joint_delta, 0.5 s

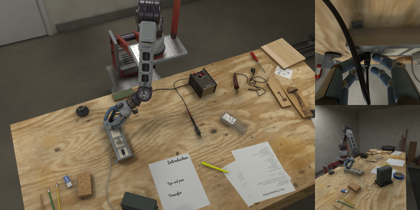R joints 27 37 113 -90 44 50, 722 -430 69, 0 -79 -62, 100 0 0, 18, tips 18 -16 147, 18 19 146, -18 15 147, -18 -15 147. Torso joints 436. Camera 1566 -579 1380, -52 26 -81, 40 92 4

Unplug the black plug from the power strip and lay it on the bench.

R500501500502500498493t500499500i500492500m500491500r500509500
